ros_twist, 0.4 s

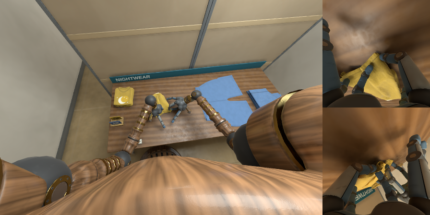R 523 -166 45, 0 71 -71, 0 71 71, 0, tips 0 -12 176, 124 0 174, 0 8 173, -115 0 177. L 502 -34 30, 4 -12 -99, -34 93 -13, 35, tips 0 27 179, 146 0 157, 0 -28 178, -146 0 157. Base. Camera 97 -13 969, 44 -7 -89, -16 -99 0

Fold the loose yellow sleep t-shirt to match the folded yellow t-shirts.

right_twist: {linear: {x: 0.000, y: 0.000, z: 0.000}, angular: {x: 0.00, y: 0.00, z: 0.00}}
right_gripper: {position: 0.000}
right_thumb: {thumb_x: 0.000, thumb_y: 0.000, thumb_z: 0.000}
right_index: {index_x: 0.000, index_y: 0.000, index_z: 0.000}
right_middle: {middle_x: 0.000, middle_y: 0.000, middle_z: 0.000}
right_ring: {ring_x: 0.000, ring_y: 0.000, ring_z: 0.000}
left_twist: {linear: {x: 0.000, y: -0.001, z: -0.021}, angular: {x: 0.00, y: 0.00, z: 0.00}}
left_gripper: {position: 0.035}
left_thumb: {thumb_x: 0.000, thumb_y: 0.000, thumb_z: 0.000}
left_index: {index_x: 0.000, index_y: 0.000, index_z: 0.000}
left_middle: {middle_x: 0.000, middle_y: 0.000, middle_z: 0.000}
left_ring: {ring_x: 0.000, ring_y: 0.000, ring_z: 0.000}
cmd_vel: {linear: {x: 0.000, y: 0.000}, angular: {z: 0.000}}
